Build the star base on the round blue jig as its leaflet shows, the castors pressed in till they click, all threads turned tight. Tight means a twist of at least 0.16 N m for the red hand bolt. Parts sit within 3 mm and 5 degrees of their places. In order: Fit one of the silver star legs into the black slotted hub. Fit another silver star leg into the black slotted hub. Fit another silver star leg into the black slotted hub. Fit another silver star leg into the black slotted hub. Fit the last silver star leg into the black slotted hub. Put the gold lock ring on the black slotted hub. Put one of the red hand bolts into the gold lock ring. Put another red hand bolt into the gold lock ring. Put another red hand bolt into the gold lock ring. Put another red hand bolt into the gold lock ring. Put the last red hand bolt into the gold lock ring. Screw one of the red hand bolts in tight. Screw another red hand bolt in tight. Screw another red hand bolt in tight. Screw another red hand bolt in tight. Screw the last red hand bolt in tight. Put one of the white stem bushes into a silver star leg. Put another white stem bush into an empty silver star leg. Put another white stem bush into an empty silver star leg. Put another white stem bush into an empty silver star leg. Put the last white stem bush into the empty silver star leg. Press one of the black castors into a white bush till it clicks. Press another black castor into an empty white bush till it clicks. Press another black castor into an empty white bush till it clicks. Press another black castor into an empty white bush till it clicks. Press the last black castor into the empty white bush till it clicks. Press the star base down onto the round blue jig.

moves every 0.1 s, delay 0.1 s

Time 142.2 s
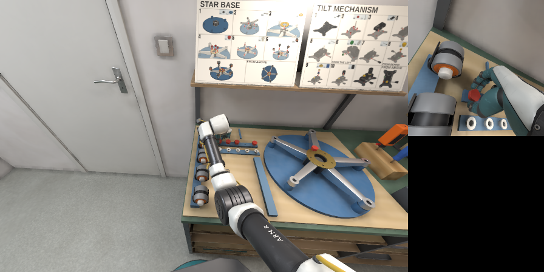C543 R526641393500600500536500593026t515527624i524568625m506568625r490540566l479539559e525609292 E487535

Rt501500500i500501500m500500501
Rt502520494i499492498m499492497r500500499l500500499
Rt505538483i497483494m499483492r500500497l501500497
Rt505542478i497479492m499478489
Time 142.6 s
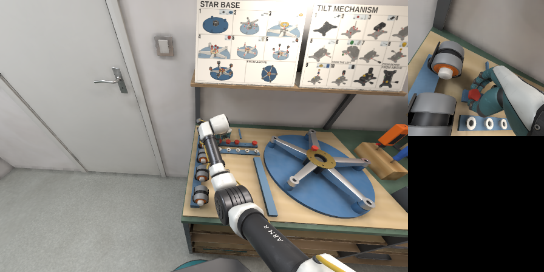C543 R526641393500600500536500593020t515531624i524566625m506566625r490540565l478539559e525609292 E487535

R500496499t504536482i497482493m499481491r500500497l501501497
R500488499t502529488i498484495m499483493r500500497l501501497
R502478498501499500500t501521492i499488497m500486495
R508470496501496500500t500517494i499490497m501490496r500500497l500500498
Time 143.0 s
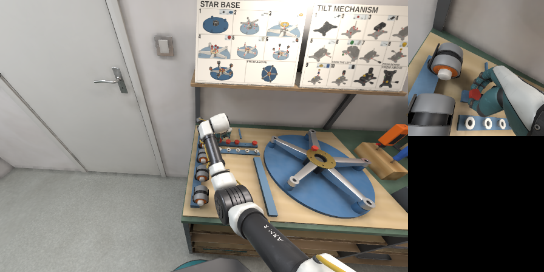C543 R526639393500600500536500593019t516532623i523565625m505566625r490540561l479540555e525609292 E487535

R517469493500491500500t500514496i499493498m501492497l500500498
R527477490500486500500t500510497i499495499m500493498r500501497l500500498
R535488488500483500500t500510497i499496499l500501498
R539494486500481500500
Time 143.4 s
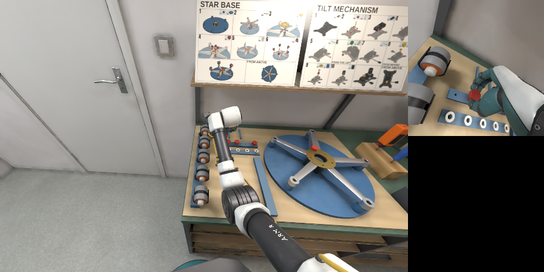C543 R534629390500600500522500597020t515530624i524565625m506566625r490541558l479540552e530610293 E487535

R539493486500480500500m500493497r499501498
R539493486500480500500t501511497i499495499m500492497l500501499
R539492486500480500500t501514496i499494498m500491496r499501499
R539492486500480500500t502517495i499492498m499490496r500501499
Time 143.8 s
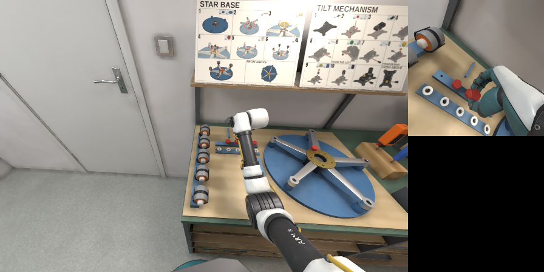C543 R550627385500600500495500600021t514530624i524565625m507566625r490542556l478541551e549615290 E487535

R539492486500480500500t502520494m499489496
R539492486500481500500t502521493i499491498m499488496r500501500
R539492486500481501500m500488495
R539492486500480501500t501513496i499494498m500491496
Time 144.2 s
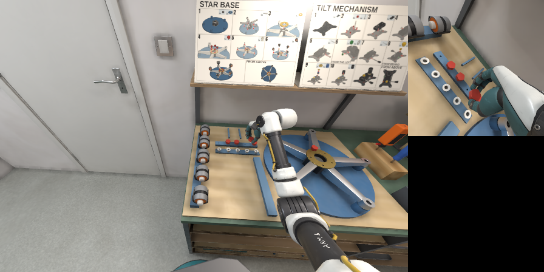C543 R566625379500600500467500594019t514531624i524564625m506566625r490543556l478542551e571612286 E487535

R539493486500480501500t501512497i499495499m500492497
R538492486500480500500i499495498
R538491486500481500500t501515496
R538491486500481501500m500492497
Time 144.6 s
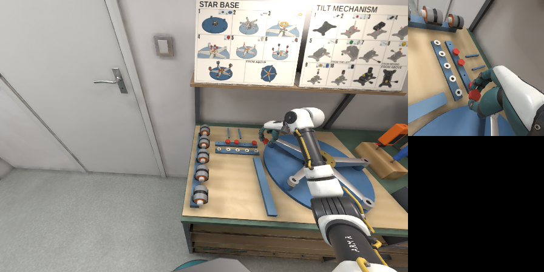C543 R582623374500600500442500581020t514530624i524564625m506566625r490543556l478542551e590603281 E487535

R538492486500481501500t501510497i499497499m500494498
R539492486500480500500t501512496i499496499m500493497
R538493486500481500500t501512497
R532493488500484500500t501513496i499495499m500492497
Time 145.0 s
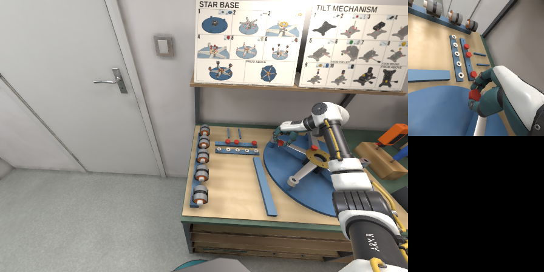C543 R599620369500600500422500562020t514530624i524565625m506566625r490543556l478542551e599592281 E487535

R524495490500487500500t501515496i499494499m500491497
R513496493500492499500
Ri499494498
R499497498t502514496
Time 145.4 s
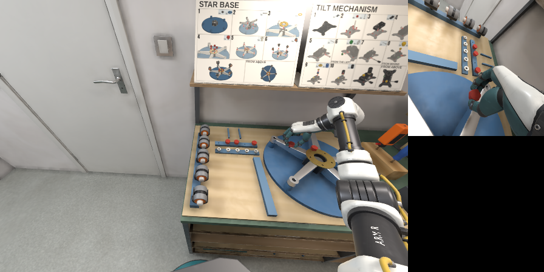C543 R607619366499600500413499550020t514530624i524565625m506566625r490543556l478542551e599586285 E487535

Rt501512496i499495498m500492497
Rt501512497i499496499
Rm499493497 B500500495
Rt501514496i499495499m499492497 B499498481
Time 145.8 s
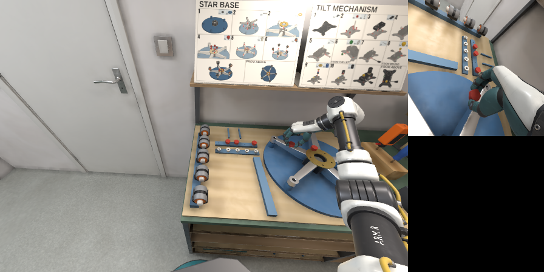C543 R607619366500600500413500550021t514530624i523565625m507566625r490543556l478542551e599586285 E487535

B498496463
B497494449
Rt501513496 B497493446
B498494454
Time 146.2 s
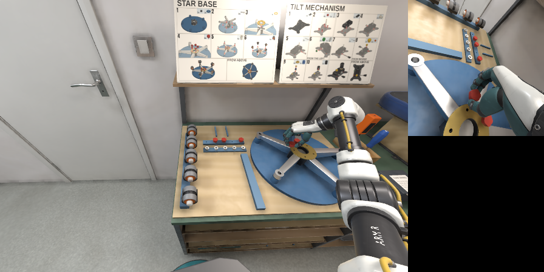C543 R608619366500600500413500550020t514530624i523565625m506566625r490543556l478542551e598586287 E487535

Rt501512497 B499497471
R496498500500500500500
hold
hold
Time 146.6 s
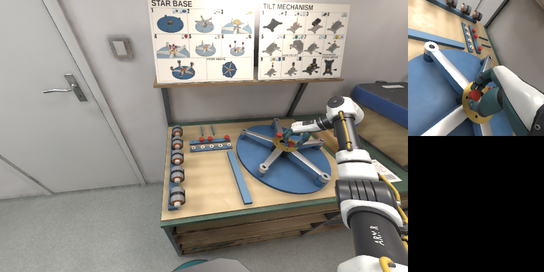C543 R607619366499600500413499550020t514530624i523564625m506566625r490543556l478542551e599586285 E487535

hold
hold
hold
Rt501511497i500496499m500493498
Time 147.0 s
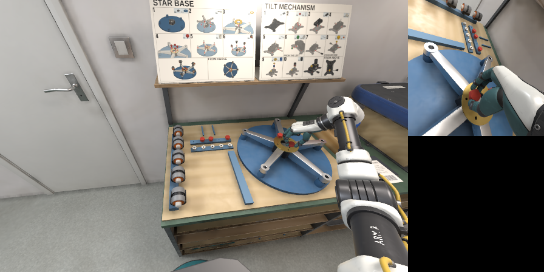C543 R607619366499600500413500550020t514530624i523564625m506566625r490543556l478542551e599586285 E487535

hold
hold
R499503497
R499507496i499497499m500494497
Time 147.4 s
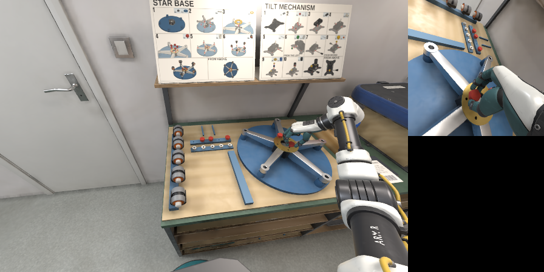C543 R607619366500600500413500550021t514530624i524564625m506566625r490543556l478542551e599586285 E487535

R500507497
R499505498t501510497
R498503498t501511497i499496499m500493498
R498502498t501513496i499495498m500492497
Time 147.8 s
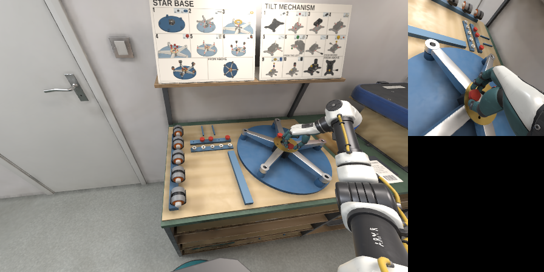C543 R607622365500600500413500550021t514530624i524565625m506566625r490543556l478542551e600587284 E487535

R498499498t501515496i499494498m500491497
R497498497
Rt502516495
R499498498
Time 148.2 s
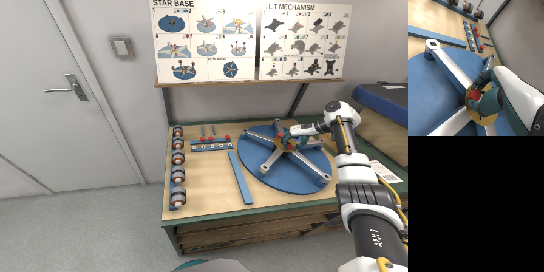C543 R607623365500600500413500550020t514530624i523564624m506566625r490543556l478542551e600588283 E487535

R500500499
R499501499t502515496
R499502498
R499503498t502517495i499493498m499490496
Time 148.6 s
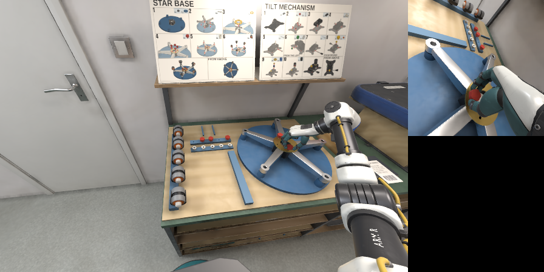C543 R607623365500600500413500550020t514530624i523565624m506566625r490543556l478542551e600588284 E487535

Rt502520494i499492498m499489496
Rt502522492i499491497m499488495
Rt503523492
hold
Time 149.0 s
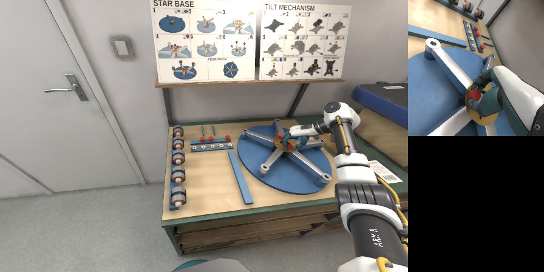C543 R607624366500600500413500550019t514531624i524564624m506566624r490543556l478542551e600588284 E487535

Ri498491498m500487495
R499500498t503524491i498490497
R499496498
R499493498i499490497
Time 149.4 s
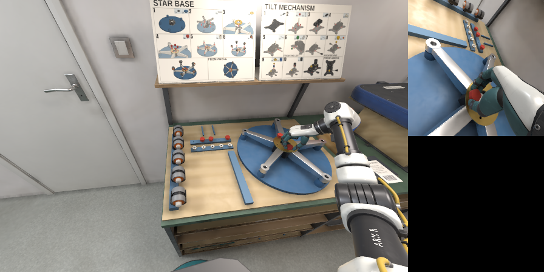C543 R607623365500600500413500550019t514531624i523564624m506565624r490543556l478542551e600588284 E487535

R499489498t502520493i499492498m500489496
R499489498t501514496i499494499m500491497
Rt501513496i499495499
Rt501512497m500491497
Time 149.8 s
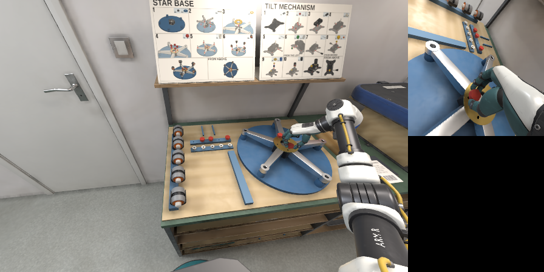C543 R607621365500600500413500550020t514530624i524565625m506566625r490543556l478542551e600587284 E487535

Rt501511497m500492497
Ri499496499m500493497
Rt501510497m500494498
R498499498
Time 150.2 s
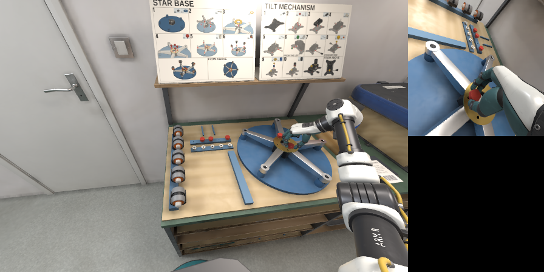C543 R607621365500600500413500550020t514530624i523564625m506566625r490543556l478542551e600587284 E487535

R498500498500500499500t501511497
R499502499t501512497m500493498
R499503499t501513496i499495498m500492497
R499504499
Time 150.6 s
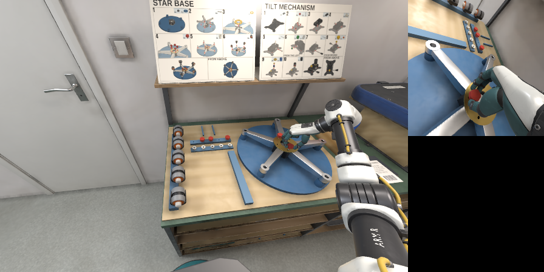C543 R607622365500600500413501550020t514530624i523565625m506566625r490543556l478542551e600588284 E487535

R499505498
R499504498t501514496
R499502498t501517495i499494498m500491496
R499500498i499493498m500490496
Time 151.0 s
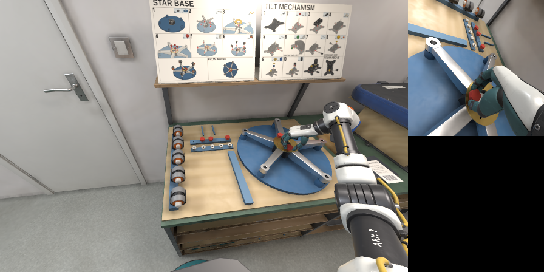C543 R607624365500600500413500550020t514530624i523564624m506566625r490543556l478542551e599588284 E487535

Rt502521493i499492498m500489496
Rt503525491i499490497m500487495
Rt503527490i499489497m500486494
hold
R499499498500509500500t503525491i499490498m499487495
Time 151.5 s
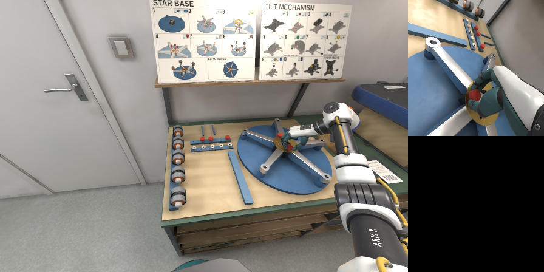C543 R607624366500600500413500550019t514530624i523563624m507565624r490543556l478542551e599588284 E487535

R500500498500526500500t502523492i499492498
R499499498500539500500t502521493i499493498m499490496
R499499498501542500500t502517494i499495498m499491496
R499500499501541500500t503514496i499496499m500491497
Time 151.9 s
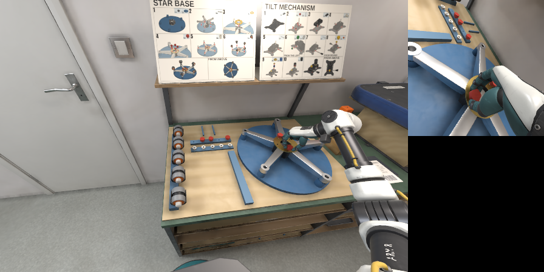C543 R607624366500600499438501579019t513531624i524563625m506566625r490543556l478542551e607590274 E487535

R498499499500541500500
R498499499500542500500t503516495i498493498m500489496
R498499500500544500500t503517495m499488496
R499499500500547500500
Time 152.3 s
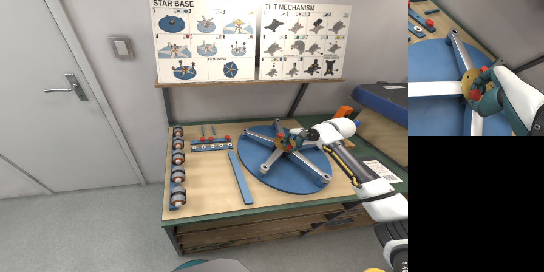C543 R607624366500600500491500600020t514531624i524564625m507566625r490543556l478542551e613589263 E487535

R499499500500550500500
R500499500500551499500
R500499500500551499500
R500499499500552499500t501517494i499494498m500491496
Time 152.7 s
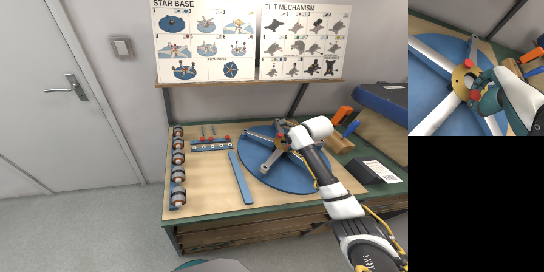C543 R607624367500600500556500583020t515530624i523564625m506565625r490543556l478542551e600604269 E487535

R500499499500552499500
R500498499500552499500
R500498499499544499500t500510497i500497499m500495498
R500498498499526499500t500502500i500499500m500499500
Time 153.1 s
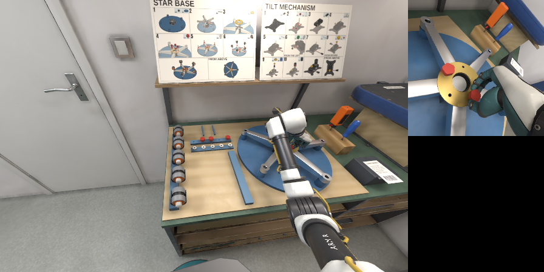C543 R607624367500600501596500526020t515530624i523564624m506565624r490543556l478542551e577610284 E487535

Rt501498500i500502500m500501500
Rt501497500i500504500m500503500
R499498498m500503500
Rt500499500m500502500
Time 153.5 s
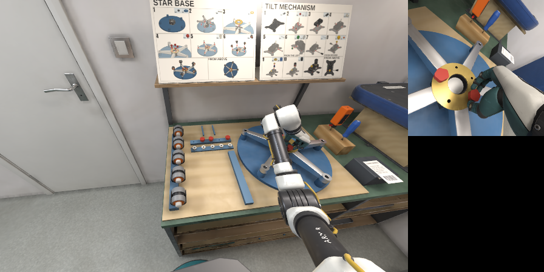C543 R607624366501600500599500512026t515526624i524567624m507568624r490543556l478542551e572608290 E487535

R498494500t500498500m500501500
R498484500t500497500i500501500m500501500r500500503l500499501
R492478501501498500500i500502501m500502501r500499504l500498505
R476479505501492500500i500502501r500496505l500499504
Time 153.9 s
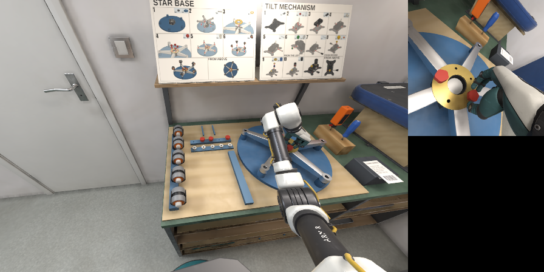C543 R607621366501600500599499512030t515524624i524568624m507569625r490543558l478541551e571607290 E487535

R459487510500487500500r500498505l500500504
R448496513500484500500i500501500r500501504l501499504
R444504514500482500500r500501503l501499504
R443508514500482500500r500500502
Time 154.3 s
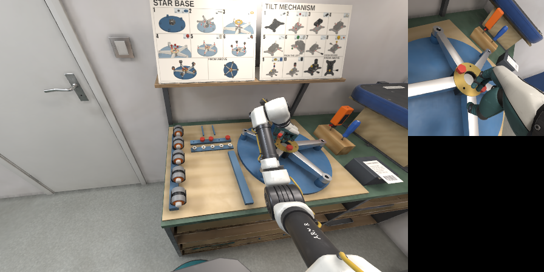C543 R590618371500600500595500530032t515523624i524570625m507571625r490541564l478539557e562608293 E487535

R444508515500482500500
R444508515500482500500r500499501
R444508514500482500500
R443509514500482500500
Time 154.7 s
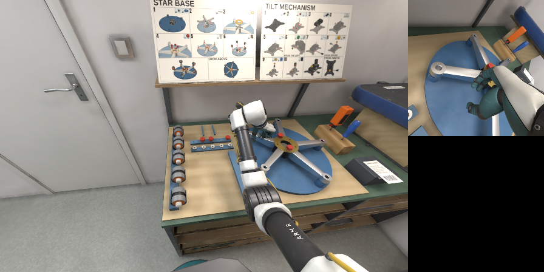C543 R568622378501600500584499554033t515523624i524571625m507571626r490540565l479539559e547611294 E487535

R444509514500482501500
R444508514501482501500
R444508514501482500500
R443508515500482500500
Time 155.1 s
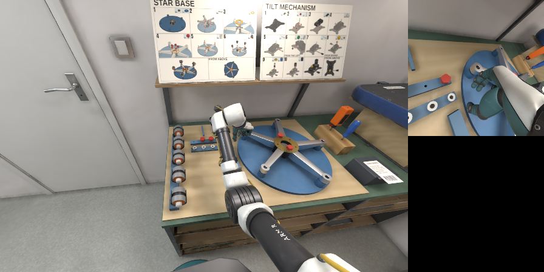C543 R545626384500600500568500574033t515523624i524571625m507571626r490540566l479539559e532611293 E487535

R445508515500482500500
R444508514500482501500
R445508514501483501500
R444509514501483500500
